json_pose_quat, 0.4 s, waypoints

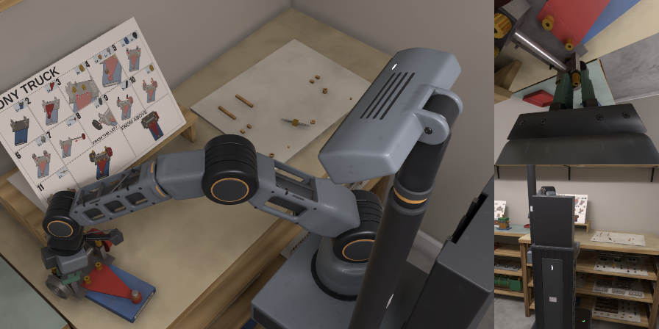R 505 406 101, 7 19 -98, -94 34 0, 16. Base. Camera -185 659 1186, 41 -51 -76, -78 -63 0
{"arm": {"position": [0.505, 0.406, 0.101], "rotation": [0.084, -0.573, 0.813, 0.057], "gripper": 0.016}, "base": [0.000, 0.000, 0.000]}

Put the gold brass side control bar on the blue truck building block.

{"arm": {"position": [0.505, 0.404, 0.110]}, "base": [0.000, 0.000, -0.001]}
